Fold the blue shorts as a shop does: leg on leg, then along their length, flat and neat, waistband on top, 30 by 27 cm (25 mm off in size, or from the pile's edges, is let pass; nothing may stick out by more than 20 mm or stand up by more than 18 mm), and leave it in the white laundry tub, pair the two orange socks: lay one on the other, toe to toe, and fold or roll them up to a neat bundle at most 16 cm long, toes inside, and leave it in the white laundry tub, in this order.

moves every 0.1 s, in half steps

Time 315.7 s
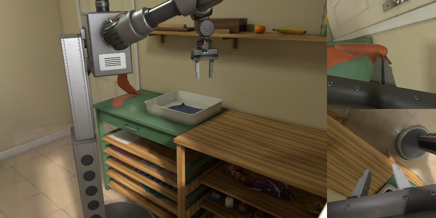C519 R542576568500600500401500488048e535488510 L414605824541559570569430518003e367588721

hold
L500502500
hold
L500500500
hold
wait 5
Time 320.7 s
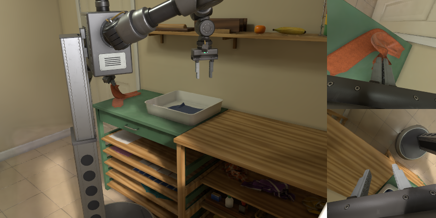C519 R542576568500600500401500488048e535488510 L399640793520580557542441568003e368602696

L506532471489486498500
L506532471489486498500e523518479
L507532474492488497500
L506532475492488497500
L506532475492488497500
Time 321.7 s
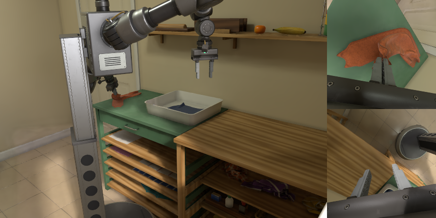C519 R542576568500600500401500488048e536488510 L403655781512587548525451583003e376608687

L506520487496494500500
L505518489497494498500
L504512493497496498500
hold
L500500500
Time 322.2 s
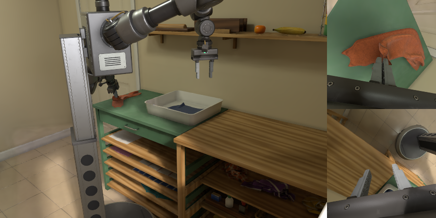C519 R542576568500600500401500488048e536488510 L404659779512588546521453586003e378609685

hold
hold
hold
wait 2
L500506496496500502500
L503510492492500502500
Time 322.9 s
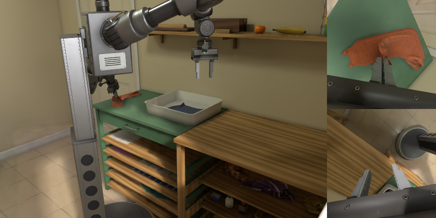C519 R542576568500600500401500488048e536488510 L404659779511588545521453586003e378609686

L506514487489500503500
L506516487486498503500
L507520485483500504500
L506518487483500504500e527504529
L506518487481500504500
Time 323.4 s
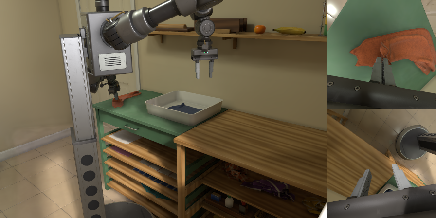C519 R542576568500600500401500488048e536488510 L405662776509593536522463590003e381610690

L504518486478500505500
L503518488477500507500
L502518489477500507500e539494550
L500514493477500507500e570502543
L501512494478500505500e606510531
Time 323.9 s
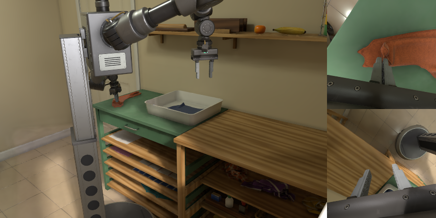C519 R542576568500600500401500488048e535488510 L406667773504598519524481595003e392610701

L505512492481500504500e596508520
L505512489482500506510e560502517
L501506494488500504507e523496512
L498500499
hold
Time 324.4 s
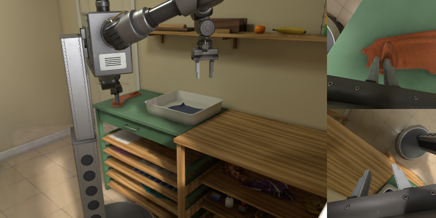C519 R543576568500600500401500488048e535488510 L406669772502600505524495597009e405610704

L498500499502500501507
L500500500
hold
hold
hold
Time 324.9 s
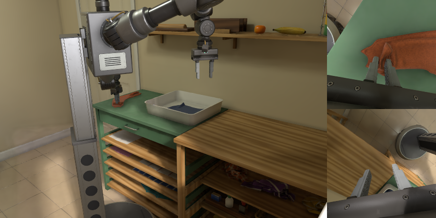C519 R543576568500600500401500488048e536488510 L406669772501600505524494597016e405610704

hold
hold
L500502496497500501504
L499504490496500500509
L499504487493500500500e522502499
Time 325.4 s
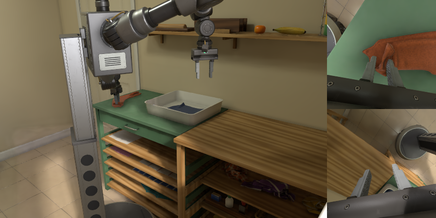C519 R542576568500600500401500488048e536488510 L406670771501600503524496597025e405610704

L498504485492500502505e527504495
L498504480
L498502477497500501504
L497502475
L494502475e517510473
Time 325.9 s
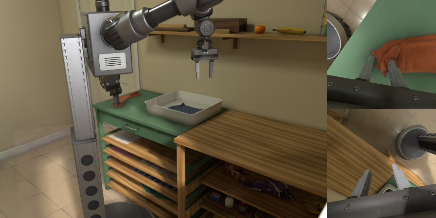C519 R542576568500600500401500488048e535488510 L405670766501600500524500597034e411612702

L496502476e517510468
L497502475e518510471
L497500475e520508475
L497500475
L497500475
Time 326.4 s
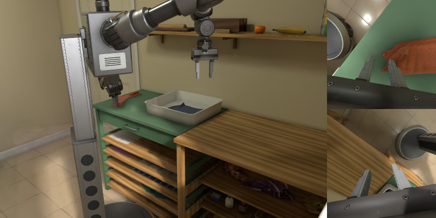C519 R542576568500600500401500488048e535488510 L405671760501600500524500597034e416614695

L497500475
L496498476e517506473
L497494479e518506476
L496486483e527502484
L499480487
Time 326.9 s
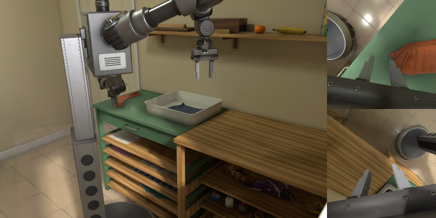C519 R542576568500600500401500488048e536488510 L404669755501600500524500597034e421615689

L499472490
L501468494e537496497
L501470498e527496498
L500478500e520496503
L497488501e510498506
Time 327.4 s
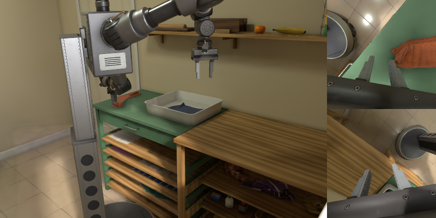C519 R543576568500600500401500488048e535488510 L404663753501600500524500597034e429613690

Le505500503
hold
L500500500
hold
L501496506502500501518
L503490518504502500500
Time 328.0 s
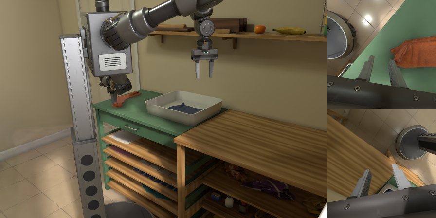C519 R542576568500600500401500488048e535488510 L404662754500600501524499597037e430614690

L503484530504504500500
L504480538507506500500
L506480544507506500500
L505478548510508499500
L505476553510508499500
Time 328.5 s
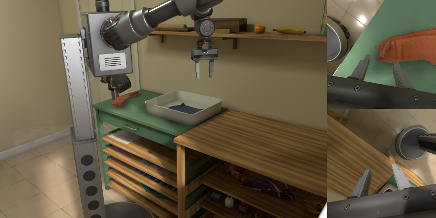C519 R542576568500600500401500488048e535488510 L405657764501600507530493595052e429612696

L507478554510508499500
L506480558510508499500
L507484561510508499500
L507488564506508499500
L509492565502508501500
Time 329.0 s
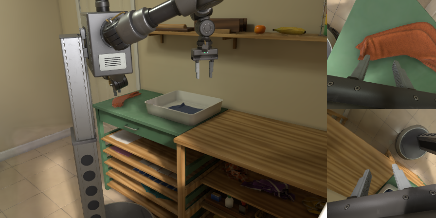C519 R542576568500600500401500488048e535488510 L407653779502599513536487592052e423610704

L508494566499510502500
L506494565497510501500
L506494565494508501500
L507496564493508500500
L508496562490508501500
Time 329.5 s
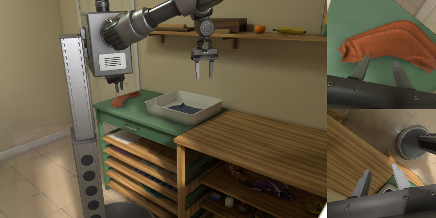C519 R542576568500600500401500488048e535488510 L409652795501600508543492590052e412603719

L508496559490508501500
L507498554492506502500
L507498549493506500500
L506498544494506501500
L505496541496506500500
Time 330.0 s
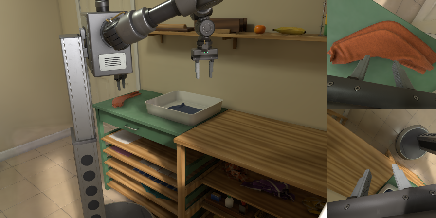C519 R542576568500600500401500488048e535488510 L411652808500600501548499588052e404590735

L504498528497504501500
L500498514
hold
hold
hold
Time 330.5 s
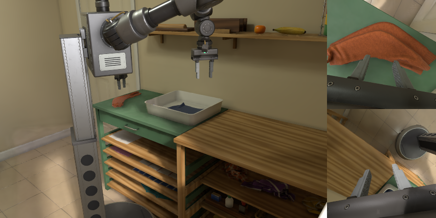C519 R542576568500600500401500488048e535488510 L411651811500600500549500587052e403585739

hold
R500510500e500510500 L500510500e498504503
R500526500e500526500 L500526500e498522503
R500544500e502542501 L500544500e499538502
R500554500e502550501 L501554498e499544502
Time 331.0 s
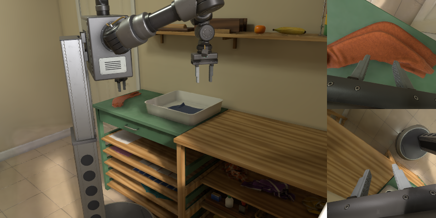C519 R542582568500600500401500488048e536492510 L411657811500600500549500587052e403589739

R500554500e503552502 L500556500e499544502
R500550500e502548501 L500550500e500544500
R500542500e498542499 L500540500e502544501
R500526500e495532497 L500526500e503544499
R500510500
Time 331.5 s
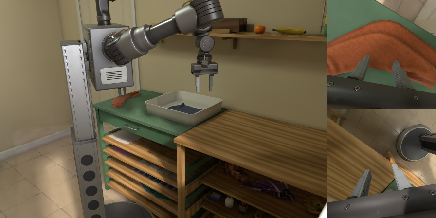C519 R543592568500600500401500488048e536503511 L411667811500600500549500587052e403600739

hold
hold
hold
hold
L500504500
L500508500
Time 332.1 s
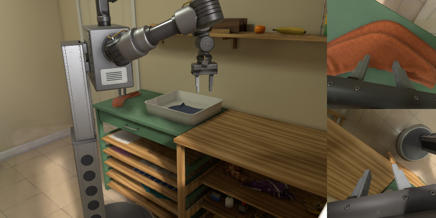C519 R543592568500600500401500488048e536504510 L411668811500600500549500587052e403601739

L500510500
L500512500
L500512500500498500500
L500512500
L500512500
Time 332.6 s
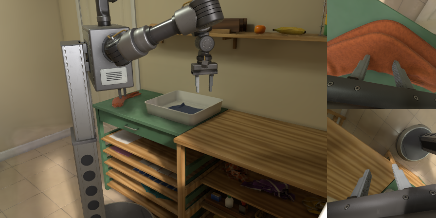C519 R543592568500600500401500488048e536504510 L411671811500600500549500587052e402601740

L500510500
hold
hold
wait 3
L500502500
hold
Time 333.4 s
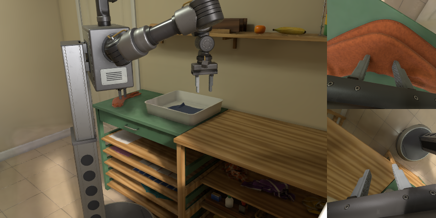C519 R543592568500600500401500488048e536504510 L411672811500600500549500587052e402600740

L497502501
L495500504
L494500506
L494500506
L493502503
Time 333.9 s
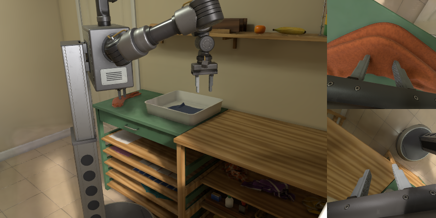C519 R543592568500600500401500488048e536504510 L410672812500600500549500587052e402599741

L493502503
L494502506
L494502506
L495500504
hold
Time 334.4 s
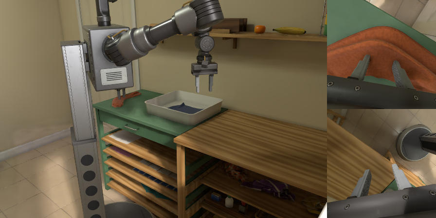C519 R543592568500600500401500488048e536504510 L408673813500600500549500587052e401597742

hold
hold
L500502500502500504500
L500502500503500507500
L500502500504500509500
L497502501505502510500
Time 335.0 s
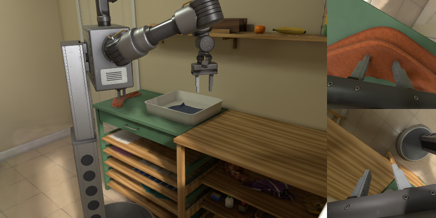C519 R543592568500600500401500488048e536504510 L408673813495600502549500587052e401599741

L498504499505502510500
L498504499505500508500
L500502500
hold
L497502501
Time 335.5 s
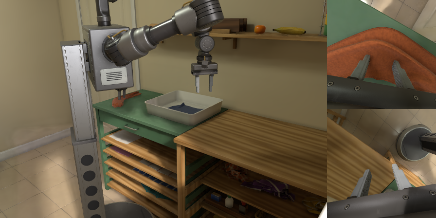C519 R543592568500600500401500488048e536504510 L408673813491599505549500587052e401601739

L495502504
L492502505
L492500505
L492502505
L494502506
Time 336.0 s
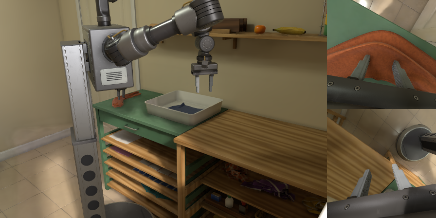C519 R543592568500600500401500488048e536504510 L407673814491600505549500587052e401600740

L494502506
L494502506
hold
L496500502
hold
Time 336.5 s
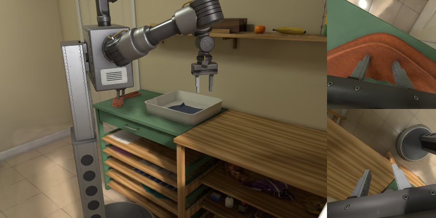C519 R543592568500600500401500488048e536504510 L406673815491600505549500587052e400598741

hold
hold
L496500502502500504500
L495498504503500507500
L495496504503500507500
L492496505503500507500
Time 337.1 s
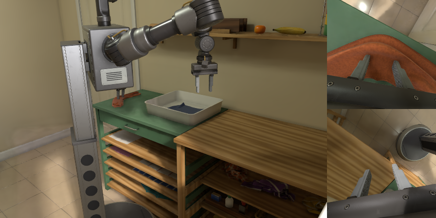C519 R543592568500600500401500488048e536504510 L405673815488599506549500587052e400599741

L492498505505500508500
L492498505505500508500
L492498505505500508500
L491498506506500509500
L491498506506500509500
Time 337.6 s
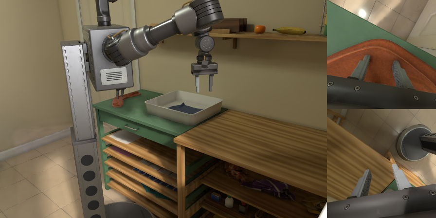C519 R543592568500600500401500488048e536504510 L403672817482598510549500587052e399600740

L491500506505500510500
L491500506505500510500
L491500506505500510500
L491498506505500508500
L491498506505500508500
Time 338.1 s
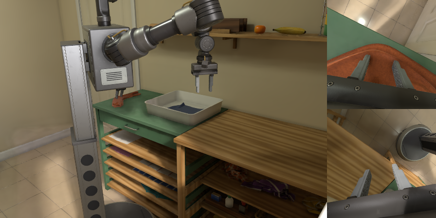C519 R543592568500600500401500488048e536504510 L401672818474595514549500587052e398600740

L491498506505500508500
L492500505505500508500
L492500505505500508500
L493500503503500507500
L496498502
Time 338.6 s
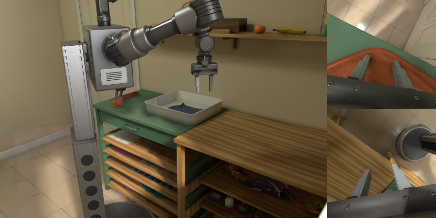C519 R543592568500600500401500488048e536504510 L399672819468593518549500587052e397600739

hold
hold
hold
L502492497499500497504
L503482492500498493500
L503472488501496491500
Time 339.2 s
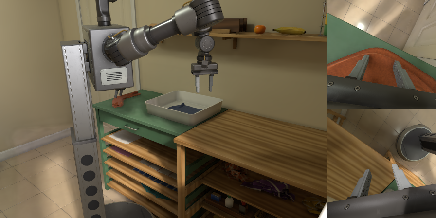C519 R543592568500600500401500488048e536504510 L400670819470594518548499588056e397601739

L502470485500494488500
L503474483499494487500
L503478480499492487500
L506484475499490487500
L506488471499490487500
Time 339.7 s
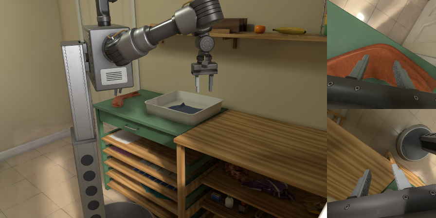C519 R543592568500600500401500488048e536504510 L401664814479597515542494591056e396606733

L507492467498488485500
L507494462498486485500
L508494458497484486500
L508496453497484489500
L509496451497482489500
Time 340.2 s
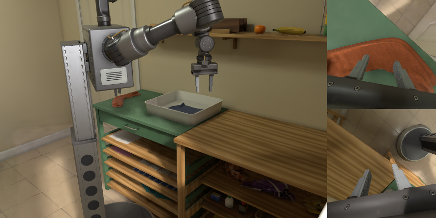C519 R542592568500600500401500488048e536504510 L402663805488599512531492595056e403614725

L508496449497482489500
L510496450496482491500
L510498450495482490500
L508500453494482491500
L509500456494482494500
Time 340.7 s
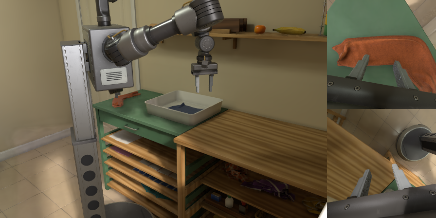C519 R543592568500600500401500488048e536504510 L404662792496600508515493599056e413621717

L507502459495482497500
L507506462495484497500
L506512464495486497500
L506518468495488497500
L506520471495488497500
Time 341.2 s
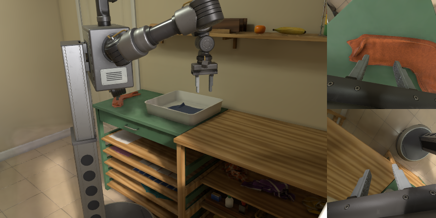C519 R543592568500600500401500488048e536504510 L406665782499600503501497600056e419624710

L504520474495488497500
L503520476494490499500
L503516480496492500500
L503510488
L501504494
